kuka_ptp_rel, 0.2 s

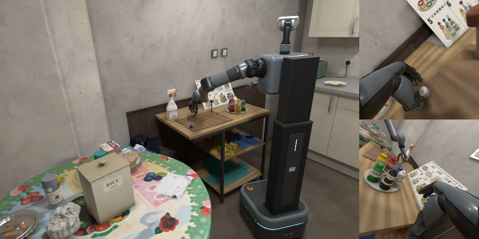R joints 55 26 -22 39 92 -72 -77, 707 -161 135, 7 28 -96, 26 92 29, 96, tips 17 -13 122, 29 106 123, 6 107 125, -18 107 121. L joints 19 72 -51 86 37 -29 56, 577 474 42, 0 0 -100, -98 -20 0, 41, tips 16 -18 124, 26 -75 125, 6 -75 125, -13 -40 66. Torso joints 744. Base. Camera -1325 985 762, 91 -18 -37, -21 -98 -5

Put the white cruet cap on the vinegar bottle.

R: PTP_REL {A1 -0.12, A2 0.07, A3 0.01, A4 0.23, A5 0.01, A6 0.00, A7 0.08}
R: GRIP(95.5)
L: PTP_REL {A1 -0.45, A2 -1.51, A3 -0.05, A4 -1.61, A5 -1.26, A6 0.79, A7 0.15}
L: GRIP(32.4)
L: SET_thumb({thumb_x 0.0, thumb_y -1.3, thumb_z 0.1})
L: SET_index({index_x -0.2, index_y 2.4, index_z 0.0})
L: SET_middle({middle_x 0.0, middle_y 2.5, middle_z 0.0})
